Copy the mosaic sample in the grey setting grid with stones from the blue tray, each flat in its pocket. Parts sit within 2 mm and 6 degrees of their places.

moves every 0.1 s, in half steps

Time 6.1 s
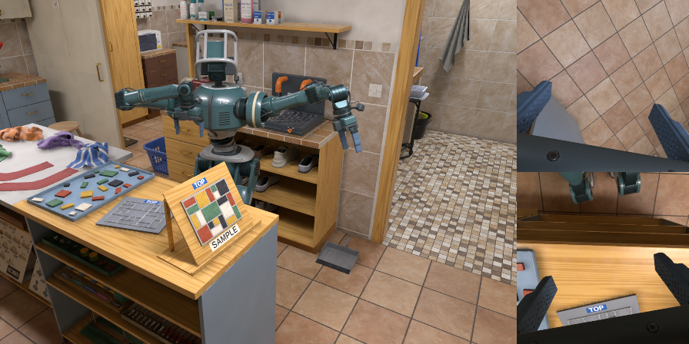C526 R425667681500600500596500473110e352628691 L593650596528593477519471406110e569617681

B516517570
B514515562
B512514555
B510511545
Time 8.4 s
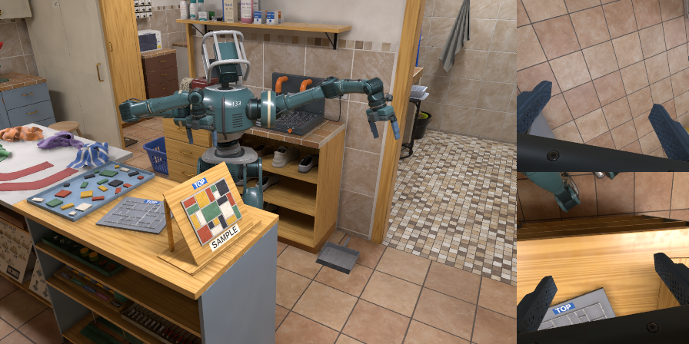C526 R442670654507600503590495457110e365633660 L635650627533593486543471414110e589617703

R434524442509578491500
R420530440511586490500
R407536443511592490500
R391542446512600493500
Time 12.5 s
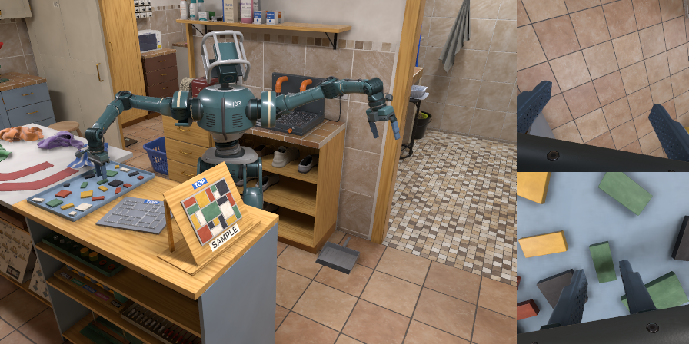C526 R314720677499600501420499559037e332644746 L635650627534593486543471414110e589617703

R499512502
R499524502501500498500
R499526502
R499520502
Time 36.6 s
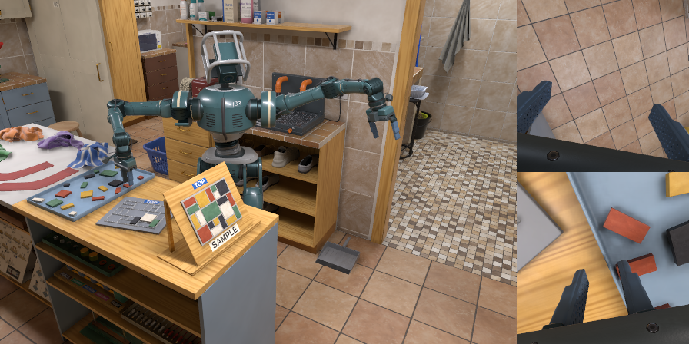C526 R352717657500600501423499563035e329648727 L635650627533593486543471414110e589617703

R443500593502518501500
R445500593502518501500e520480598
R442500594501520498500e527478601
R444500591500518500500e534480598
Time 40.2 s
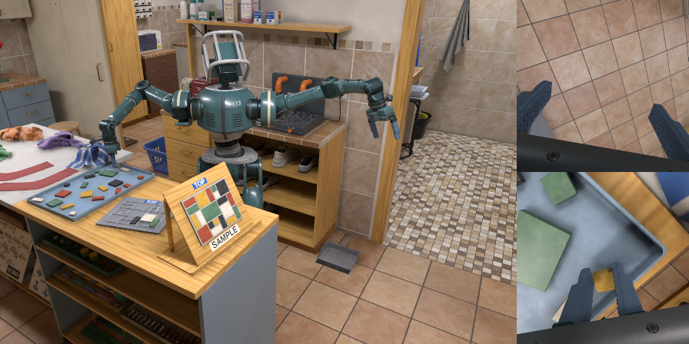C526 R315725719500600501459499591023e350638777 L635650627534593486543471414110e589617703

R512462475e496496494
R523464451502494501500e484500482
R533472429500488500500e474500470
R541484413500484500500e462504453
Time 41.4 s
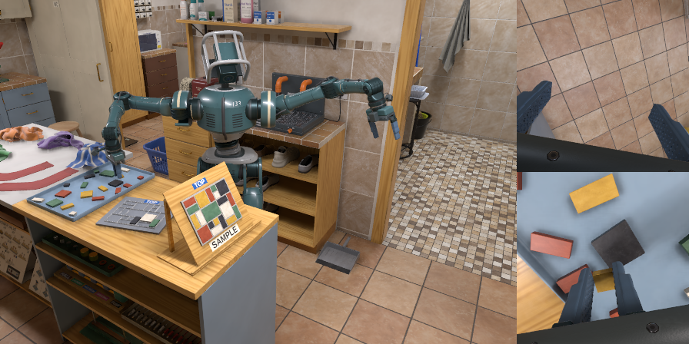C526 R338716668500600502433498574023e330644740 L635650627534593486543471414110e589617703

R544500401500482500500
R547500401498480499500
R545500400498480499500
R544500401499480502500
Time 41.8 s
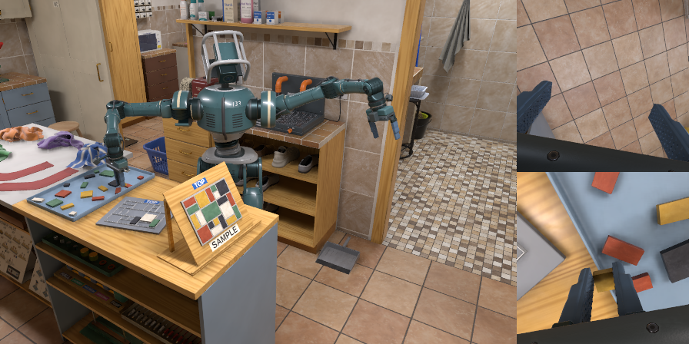C526 R347716647500600502423499564023e329650718 L635650627534593486543471414110e589617703

R545500400499482502500e516514395
R545500400498480499500e525512399
R545498400498480499500e533514403
R545502404500480500500e540512402
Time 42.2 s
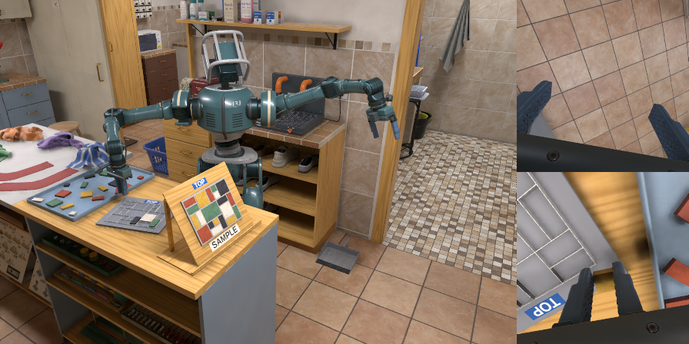C526 R356716628500600502416499554023e334653696 L635650627534593486543471414110e589617703

R544500401499482502500e548510403
R543498399497482501500e554512408
R544500401498480499500e563506408
R543506410498480499500
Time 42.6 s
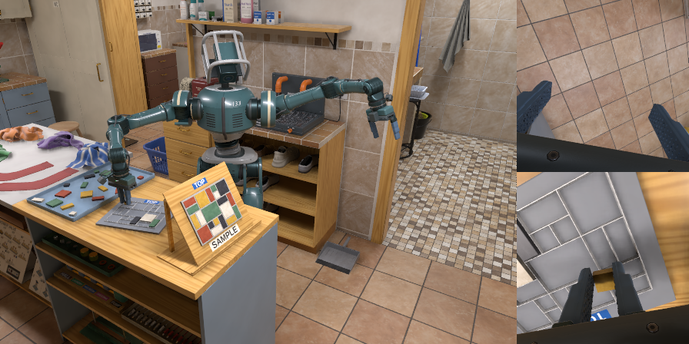C526 R366717605499600502408499540023e346655676 L635650627534593486543471414110e589617703

R538508419497480501500
R529512434499480502500
R520512452500482500500
R512512470498486499500
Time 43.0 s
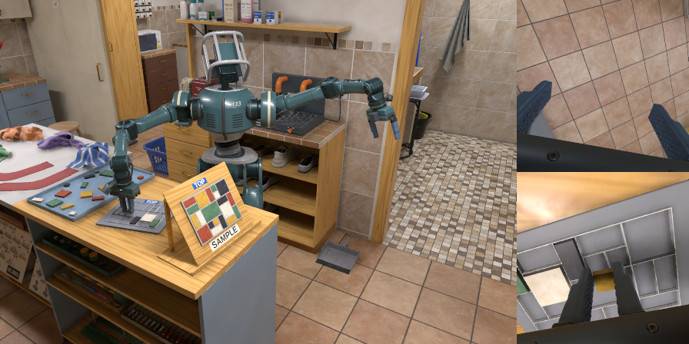C526 R373718591499600502404499527023e359656663 L635650627534593486543471414110e589617703

R506508483498490499500
R502504492
hold
hold
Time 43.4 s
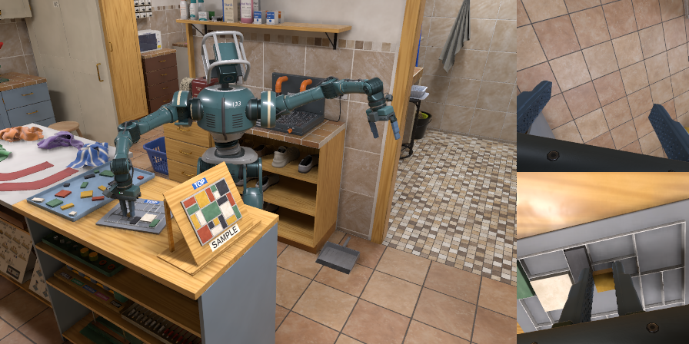C526 R374719589499600501403499523023e361657662 L635650627534593486543471414110e589617702

hold
R500506500
R500512500
R500514500
R500512500
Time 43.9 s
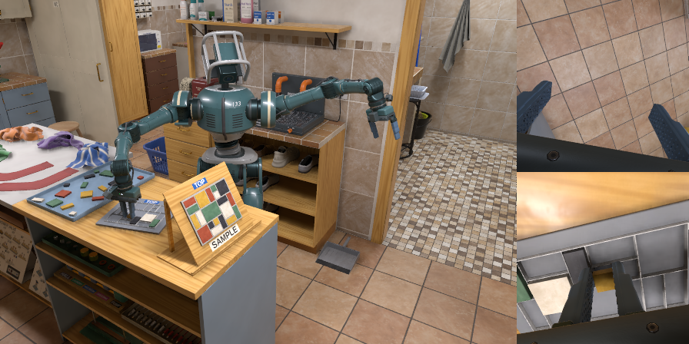C526 R374721589499600501403499523023e361658662 L635650627534593486543471414110e589617702

R500510500
R500508500499500502510
R500504500499500502508
hold
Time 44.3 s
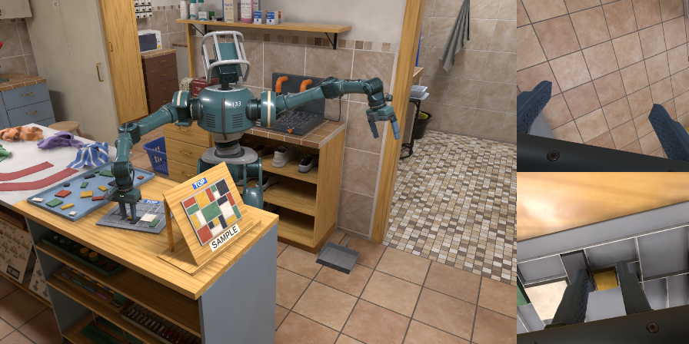C526 R374723589499600501403498523031e362658662 L635650627534593486543471414110e589617702

hold
hold
R500500500
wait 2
R497492505
R493482514
R484478530500494500500
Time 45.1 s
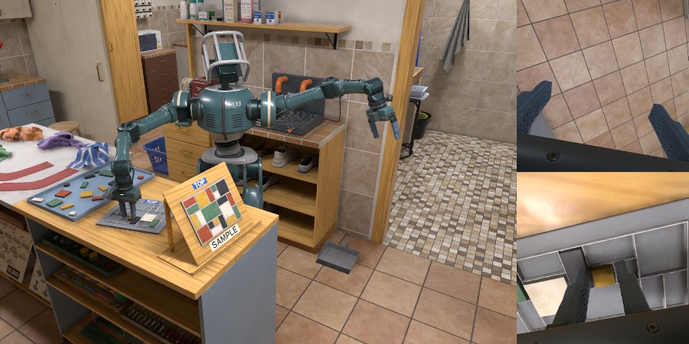C526 R373721590498600500403498523031e360658663 L635650627534593486543471414110e589617702

R475480548503490499503
R463486569503486499500
R457490581500482500500
R451496594500482500500
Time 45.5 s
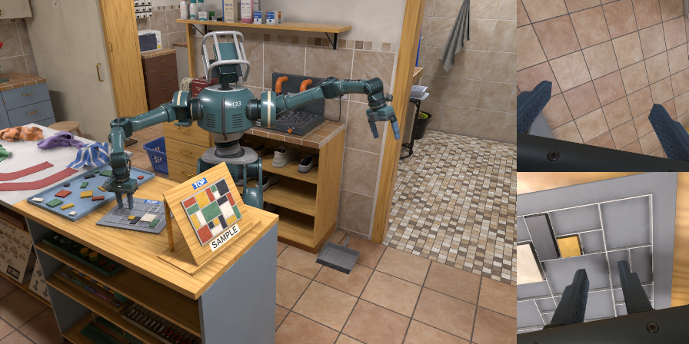C526 R366718603498600501401498513034e347656674 L635650627533593486543471414110e589617702

R450500602501482498503
R448502606501482498500
R447502603501480498500
R447500603503480499500
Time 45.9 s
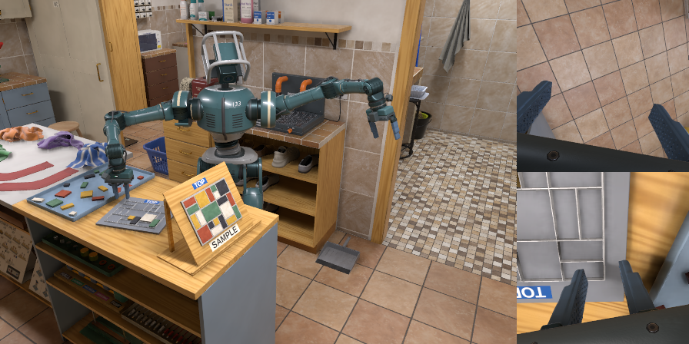C526 R356718624499600500400499500037e335654695 L635650627533593486543471414110e589617702

R448500601503482499500
R450502596502482501500
R454504589500482500500
R462508575500482500500
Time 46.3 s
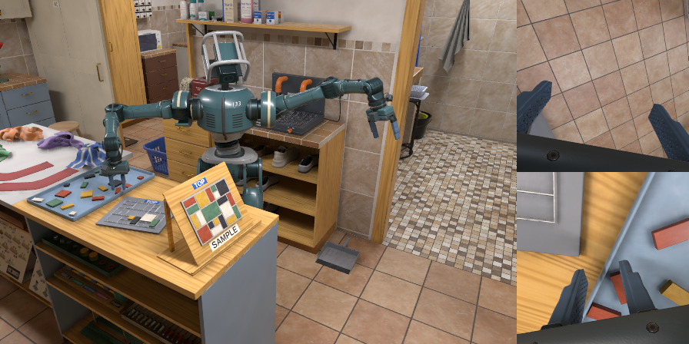C526 R346718642499600501401499488037e329651716 L635650627533593486543471414110e589617702

R470508559501484498500
R479510539503486499500
R486508524502490501500
hold
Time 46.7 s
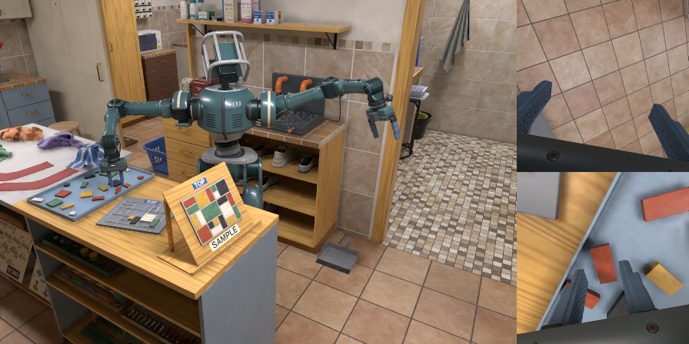C526 R341720653499600501403500477037e329649725 L635650627534593486543471414110e589617703

hold
R500500500
hold
R500502500
R500514500
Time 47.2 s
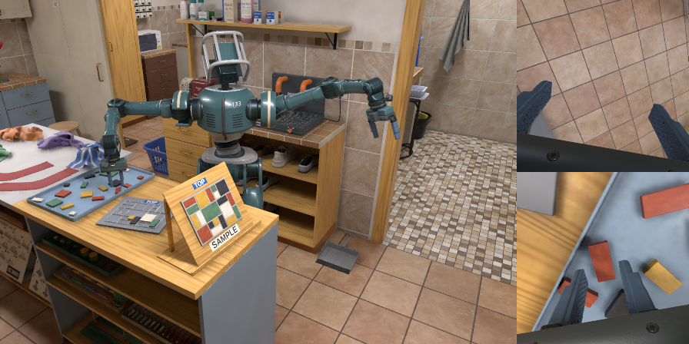C526 R340720654499600501403499476037e329648725 L635650627534593486543471414110e589617702

R500526500
R500528500
R500520500
R500512500
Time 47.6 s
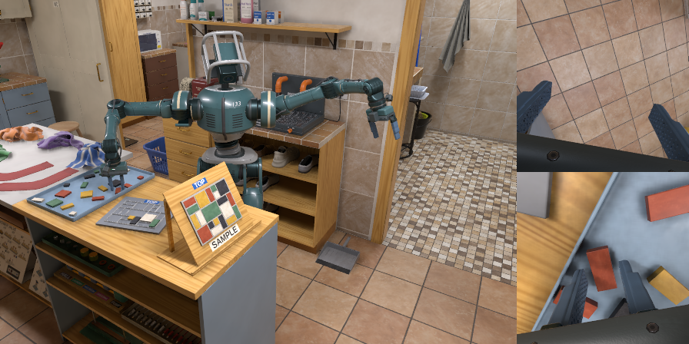C526 R340725654499600502403499476037e329649724 L635650627534593486543471414110e589617702

R500508500
hold
hold
R500500500498500499482
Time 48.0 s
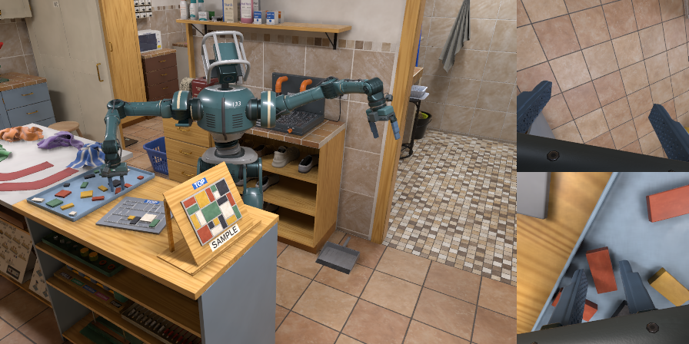C526 R340726654499600501403499476035e329649724 L635650627534593486543471414110e589617702

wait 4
R500500500500500500495
hold
hold
R500490500
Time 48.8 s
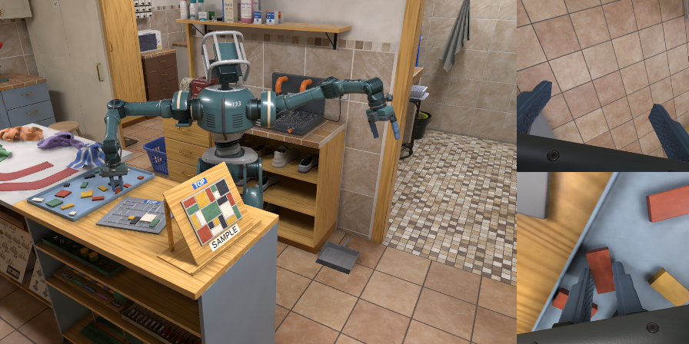C526 R340726654499600501403499476023e329649724 L635650627534593486543471414110e589617702

R502480501
R507466494
R516460485
R537464464503504499500
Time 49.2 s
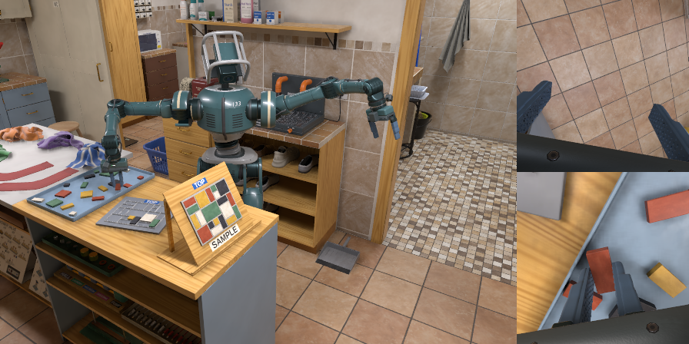C526 R342719652499600501403499477023e329649724 L635650627534593486543471414110e589617702

R559472446502510501500
R575484431500514500500e505512418
R579494427500514500500
R582498424500514500500
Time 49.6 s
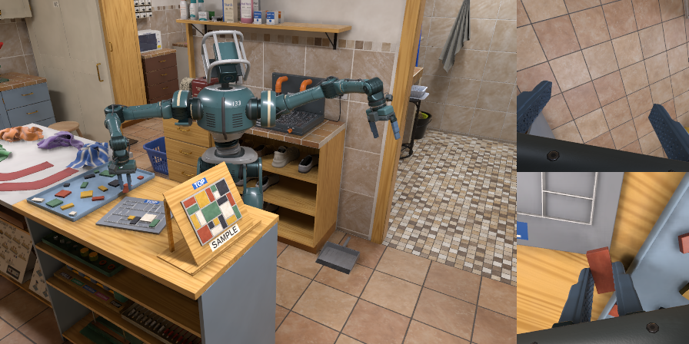C526 R356716639499600501401499485023e331651709 L635650627534593486543471414110e589617703

R582502424500516500500
R582500424498516499500
R582500424498516499500
R584500425499516502500
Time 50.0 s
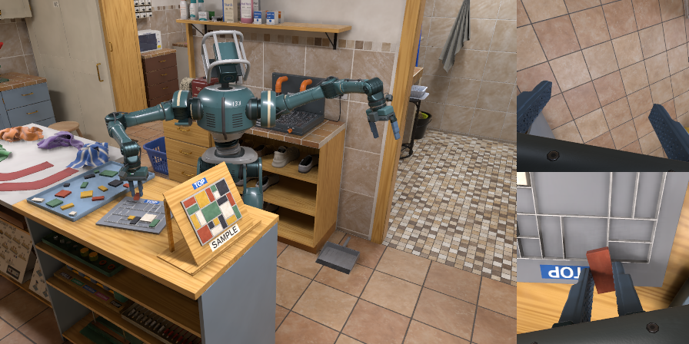C526 R375716622499600501400499497023e338655689 L635650627534593486543471414110e589617703

R582500424499516502500e559506408
R583498422498516499500e562500415
R582500426498516499500
R577504430498516499500
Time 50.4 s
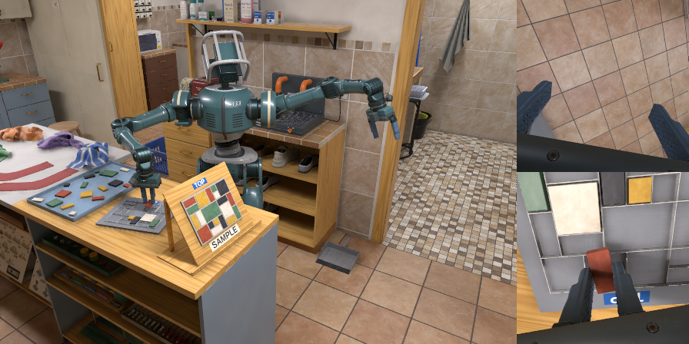C526 R390716608499600501400499508023e351656671 L635650627534593486543471414110e589617703

R569506438500516500500
R553510450500516500500
R539512463497514501500
R525510476497512501500
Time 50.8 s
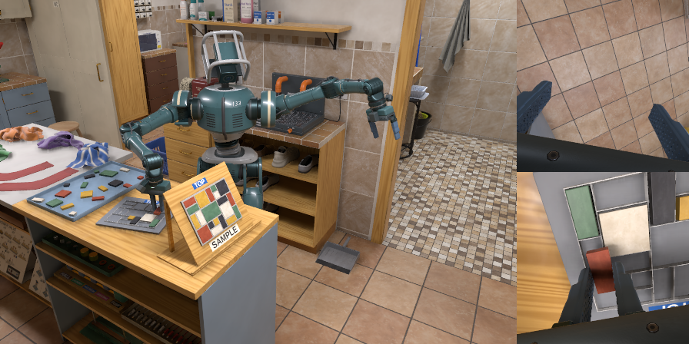C526 R403718596499600501402499520023e364658660 L635650627534593486543471414110e589617703

R513508486500508500500
R505504494500504500500
hold
hold
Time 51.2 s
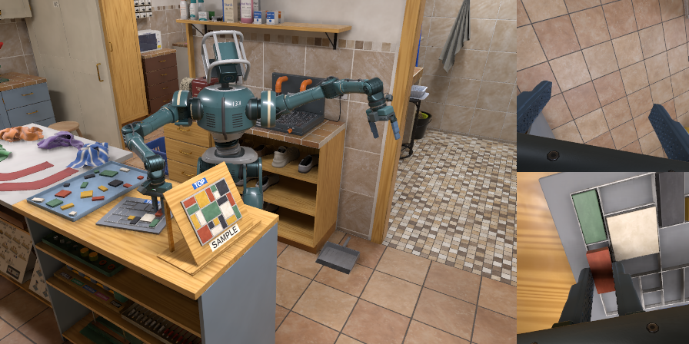C526 R404719595499600501403499523023e366658659 L635650627534593486543471414110e589617703

hold
hold
R500508500
R500514500
R500516500
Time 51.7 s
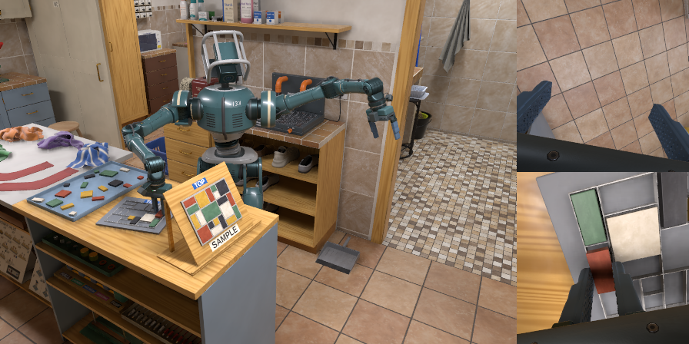C526 R404721595499600501403499523023e366659659 L635650627534593486543471414110e589617703

R500512500
R500510500
R500506500500500500510
R500502500500500500508
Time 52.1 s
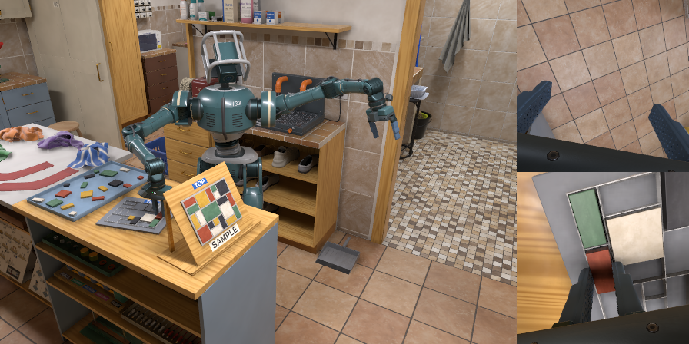C526 R404723595499600501403498523023e366660659 L635650627534593486543471414110e589617703

hold
hold
R500500500
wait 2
R498492504
R490484511500500500505
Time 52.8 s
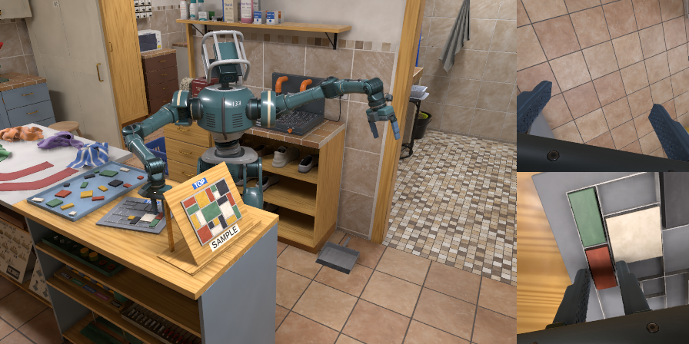C526 R404722595499600501403498523031e366659659 L635650627534593486543471414110e589617703

R478478523
R466480539500502500506
R452486555
R442492568501502498507
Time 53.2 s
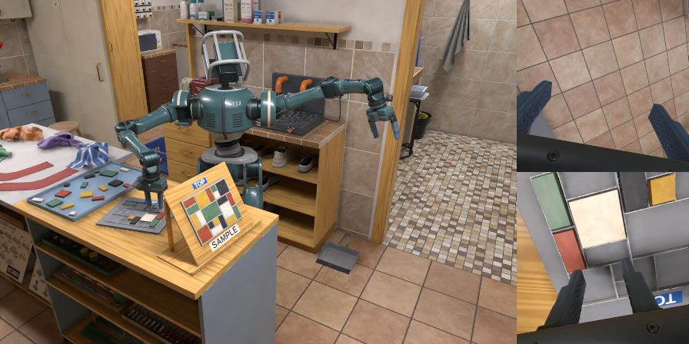C526 R396718604499600500403499523046e357658665 L635650627533593486543471414110e589617703

R435496576
R431498580500502500507
R428500583
R427502585502500501506
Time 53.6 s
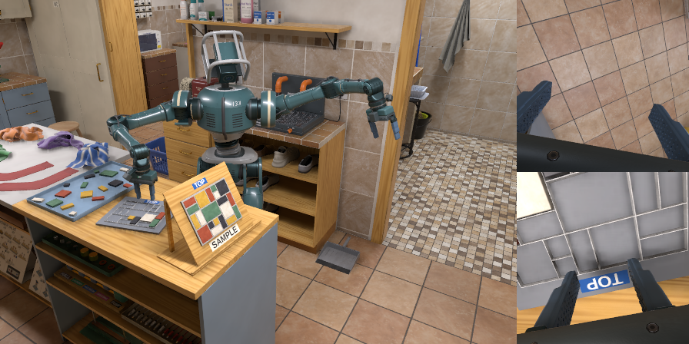C526 R381718621499600500403499525060e342656681 L635650627533593486543471414110e589617703

R429502586503500499500
R429500584503502499507
R428500583
R428500583500502500506
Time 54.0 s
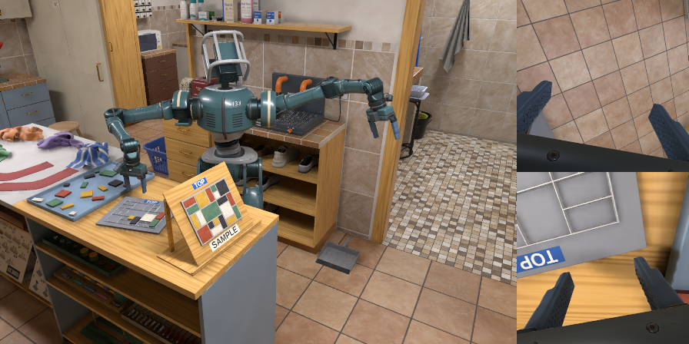C526 R366718638499600501403499525073e332653701 L635650627533593486543471414110e589617703

R429500584
R427500585502502501507
R428500583
R428502581500502500503
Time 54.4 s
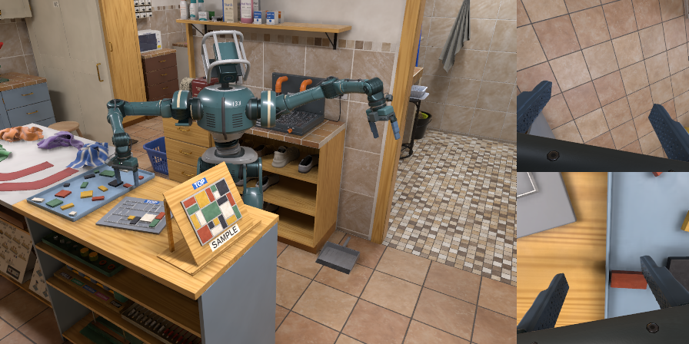C526 R353718654499600501404499526082e329648723 L635650627533593486543471414110e589617703

R428502581e506476600
R428500583e514480593
R430500582503502499500e518478588
R428500583e522478584
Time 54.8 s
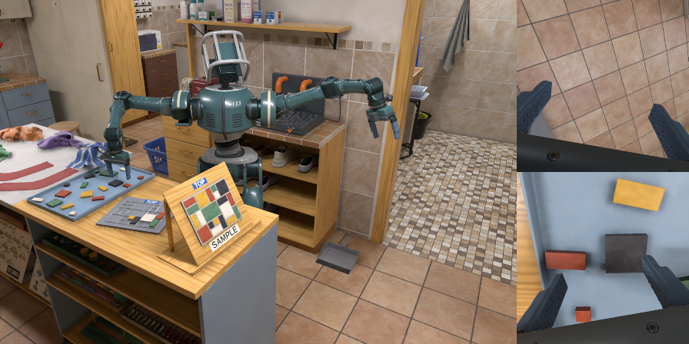C526 R336718673500600501404500528085e331643743 L635650627534593486543471414110e589617703

R428500583500502500500e527480575
R428500581e529482574
R433502577e528486562
R438504570502502501500
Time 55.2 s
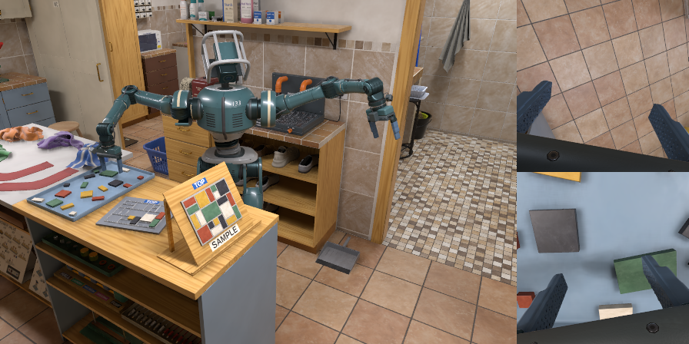C526 R322718690500600501404500528085e337640758 L635650627534593486543471414110e589617703

R448508559
R457510548500502500500
R472508531
R483506521
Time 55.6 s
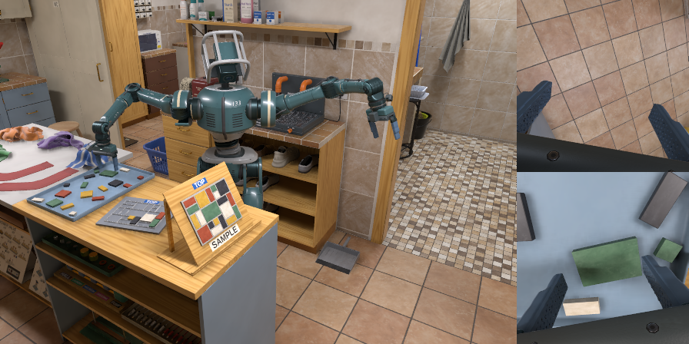C526 R314720699500600501404500529085e340638764 L635650627534593486543471414110e589617703

R491504509
hold
hold
hold
R501512498
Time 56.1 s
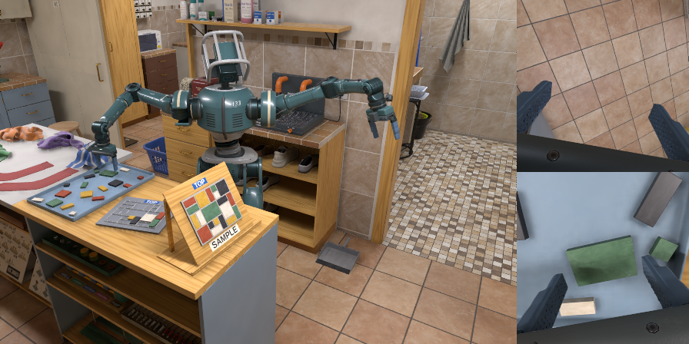C526 R313720700500600501404500529085e341638764 L635650627534593486543471414110e589617703

R501526498
R500528500502500501500
R500520500
R500512500
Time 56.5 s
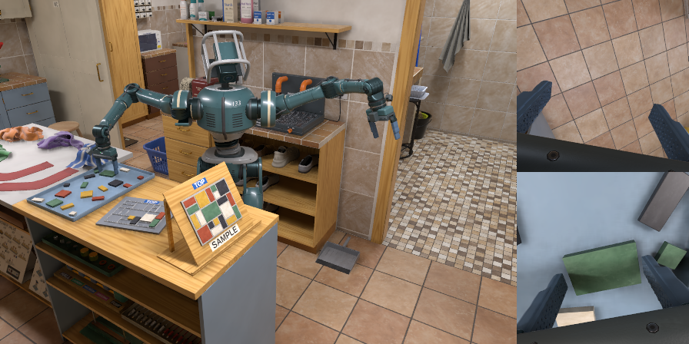C526 R314725700500600502404499529085e339638762 L635650627534593486543471414110e589617703

R500506500
hold
hold
R500500500500500500489
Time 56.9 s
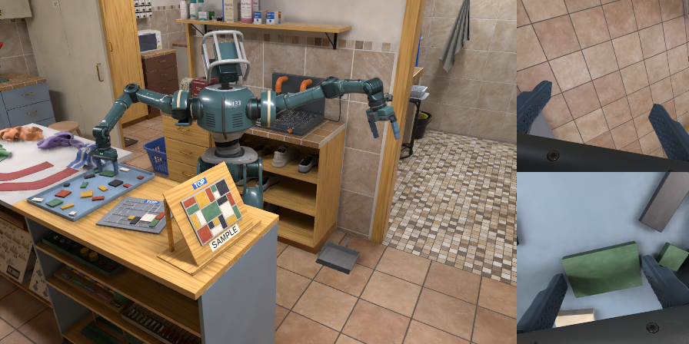C526 R314726700500600502404499529085e339639762 L635650627534593486543471414110e589617703

hold
hold
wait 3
R501492498e502508505
R502484496e505502509
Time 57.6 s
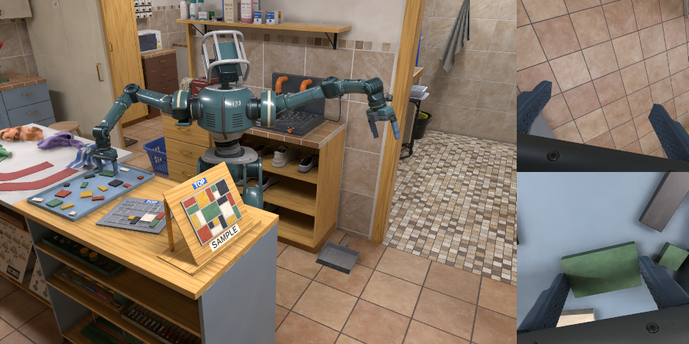C526 R314725700500600502404499529079e339639762 L635650627534593486543471414110e589617703

R508470488e504496506
R515462478e500494500
R529462456e492500485
R541470436e481510469
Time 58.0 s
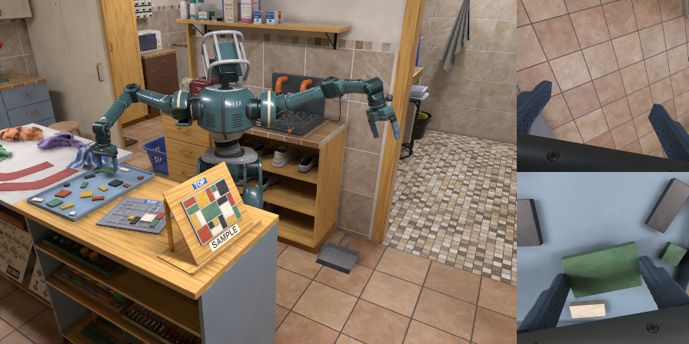C526 R317718695500600502404499529079e339639761 L635650627534593485543471414110e589617703

R551482420500498500500
R554492413
R559500413500498500500
R559500408
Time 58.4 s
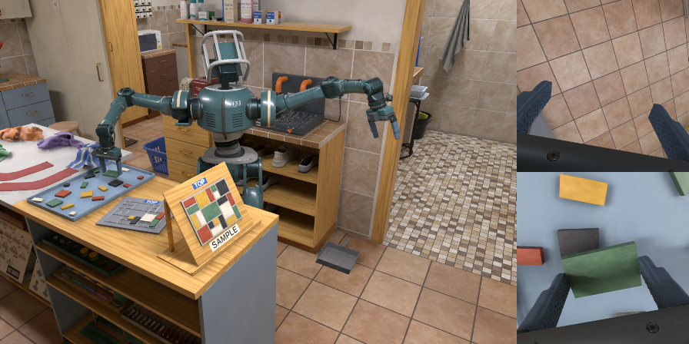C526 R328716677499600502404499528079e333641749 L635650627534593486543471414110e589617703

R559500408498498499500
R557500412
R558498410500498500500
R557498412500498500500
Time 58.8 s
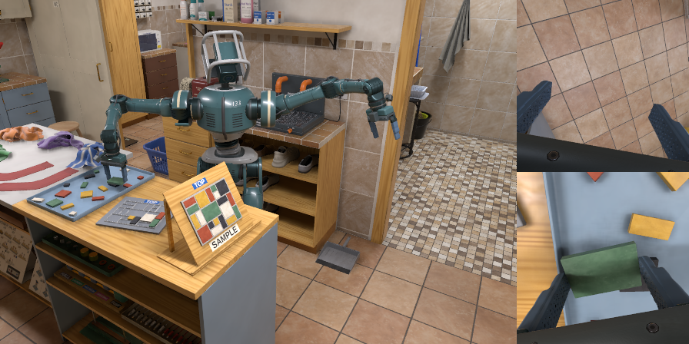C526 R340716659500600501404499527079e329646731 L635650627534593486543471414110e589617703

R558498410
R558500410498498499500
R558500410
R558500410500498500500
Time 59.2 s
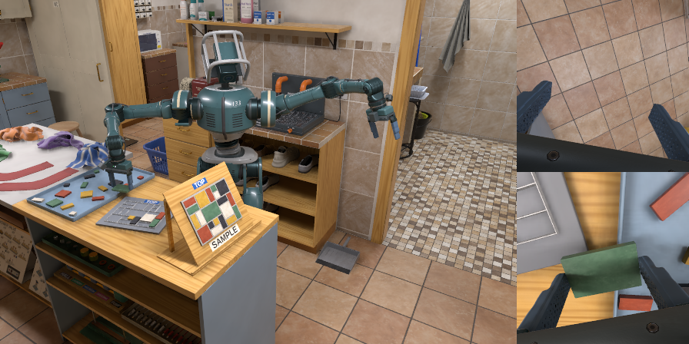C526 R352716640500600501404500526079e330652710 L635650627534593486543471414110e589617703

R558498410e527516400
R558498410499498502500e535512403
R559498408497498501500e542508402
R558502410
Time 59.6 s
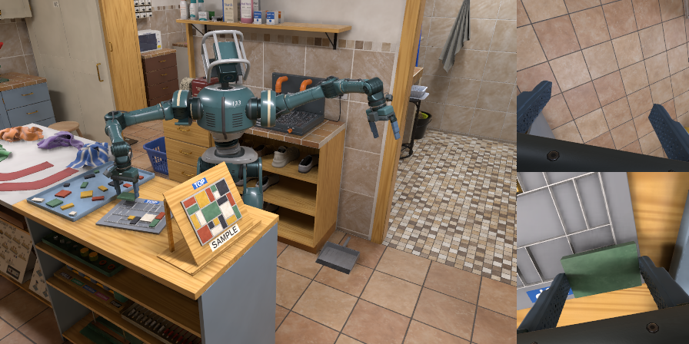C526 R364716621499600501403499525079e337655690 L635650627534593486543471414110e589617703

R553502417498498499500
R548504426
R539508441499498502500
R527510457499498502500
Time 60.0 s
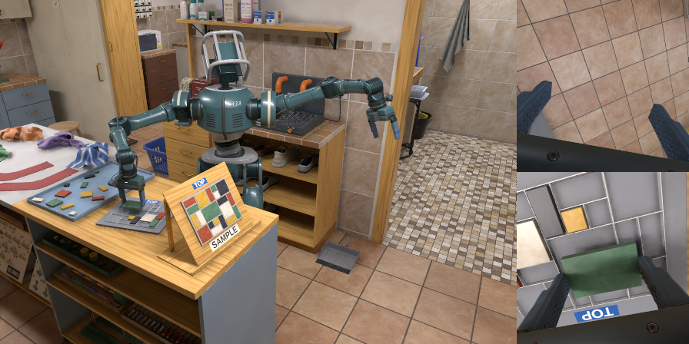C526 R374717605499600501403499524079e347657675 L635650627534593486543471414110e589617703

R517510473
R509506485
hold
R501500498
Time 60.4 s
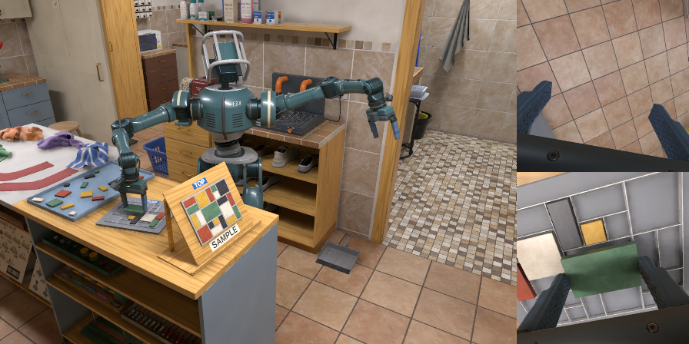C526 R377719601499600501403499523079e351657671 L635650627534593486543471414110e589617703

hold
hold
R502508501
R501514503500498500500
R501516503
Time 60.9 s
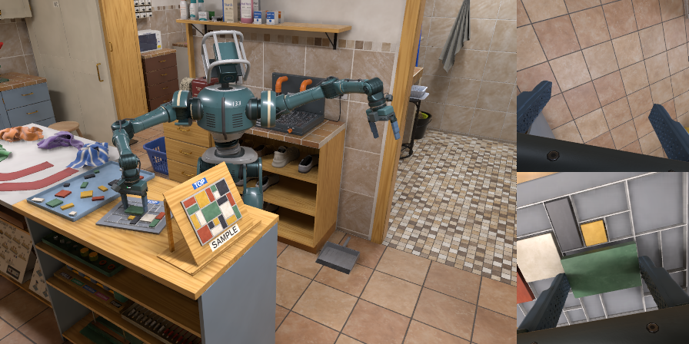C526 R377720601499600501403499523079e351658671 L635650627534593486543471414110e589617703

R500512500
R501510498
R500508500500500500510
R500504500500500500508
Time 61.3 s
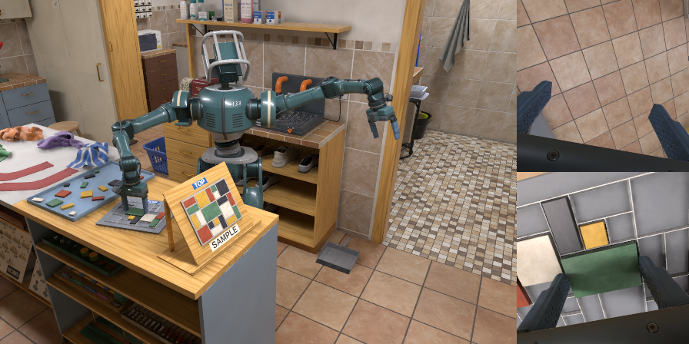C526 R377723601499600501403499522084e351659671 L635650627534593486543471414110e589617703

hold
hold
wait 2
R497490505
R494482513500500500497
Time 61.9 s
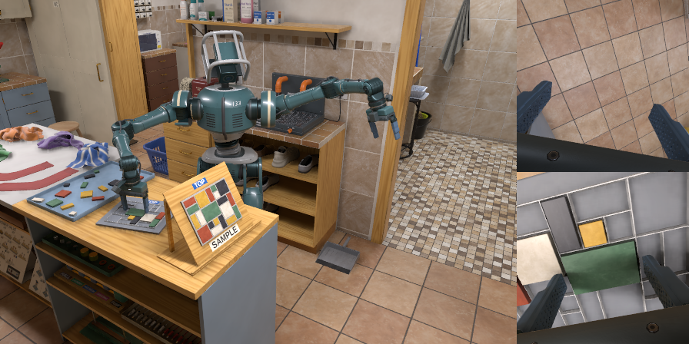C526 R377722602499600501403499522085e351659671 L635650627534593486543471414110e589617703

R486476529500502500500
R480478548500504500500
R470484568500504500500
R465492583500504500495
